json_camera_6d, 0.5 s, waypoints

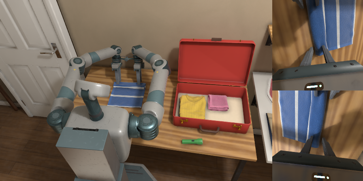R 26 -71 1815, 6 87 49, 20 -49 85, 41. L -139 -77 1848, 5 87 49, -21 49 -85, 41. Base. Camera 2050, -11 -69 -72
{"right": {"position": [0.026, -0.071, 1.815], "rotation": [-0.978, -0.044, 0.205, 0.200, -0.495, 0.846], "gripper": 0.041}, "left": {"position": [-0.139, -0.077, 1.848], "rotation": [0.977, 0.058, -0.204, -0.206, 0.493, -0.845], "gripper": 0.041}, "base": [0.000, 0.000, 0.000]}

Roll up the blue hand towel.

{"right": {"position": [0.027, -0.062, 1.823], "rotation": [-0.978, -0.045, 0.205, 0.201, -0.489, 0.849], "gripper": 0.041}, "left": {"position": [-0.138, -0.068, 1.856], "rotation": [0.978, 0.060, -0.202, -0.205, 0.488, -0.848], "gripper": 0.041}, "base": [0.000, 0.000, 0.000]}
